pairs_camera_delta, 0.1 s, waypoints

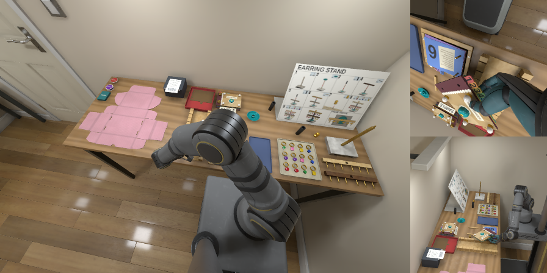R -32 17 703, 61 -65 44, -4 53 85, 9, tips 13 31 103, 18 52 105, 3 53 104. Base. Head 9 60. Camera 709, 0 -50 -86

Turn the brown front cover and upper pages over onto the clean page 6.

position x=+30 y=-22 z=+1 rotation rx=-0.2 ry=+14.0 rz=+23.9 grip=-9 thumb thumb_x=+2 thumb_y=+17 thumb_z=-7 index index_x=+0 index_y=-12 index_z=-5 middle middle_x=+0 middle_y=-6 middle_z=-2 | base forward=+0 left=+1 turn_left=+0.0 | head pan=-0.2 tilt=-0.1
